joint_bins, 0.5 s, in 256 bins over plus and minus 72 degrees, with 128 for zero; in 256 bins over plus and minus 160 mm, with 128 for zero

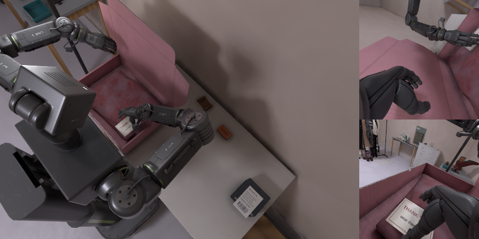R joints 86 -2 -131 97 -44 14 140, 265 138 58, -34 0 -94, -14 99 5, 81, tips 12 -10 103, 17 86 105, 3 89 105, -11 90 102, -23 88 86. L joints 108 110 -119 112 -42 45 80, 397 400 232, 51 -15 -85, -32 88 -34, 40, tips 13 -13 104, 18 -65 105, 3 -66 105, -10 -66 102, -23 -67 92. Torso joints 743. Base. Camera 104 -321 1140, 31 26 -92, 74 -67 6

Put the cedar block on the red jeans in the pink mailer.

155 138 123 150 137 117 140 255 128 130 129 128 126 129 128 126 128 128 127 127 129 126 130 128 128 128 128 128 128 128 125 128 128 128 128 128 128 128 128 128 128 128 128 128 128 128 128 128 128 128
